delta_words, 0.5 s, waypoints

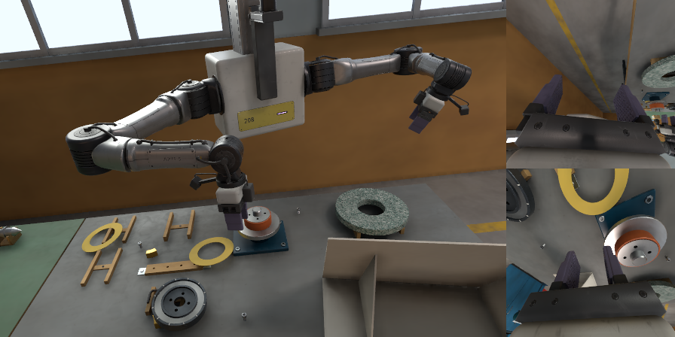R -83 495 623, 3 99 -11, 19 11 98, 40. L 502 439 996, -38 91 18, -41 0 -91, 84. Base. Camera 627, -4 49 87, 100 9 0

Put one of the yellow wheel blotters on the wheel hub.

R left 84 down 71 near 14 tipnear 2 ccw 20 tipright 1 L right 0 tipaway 0 B500500500
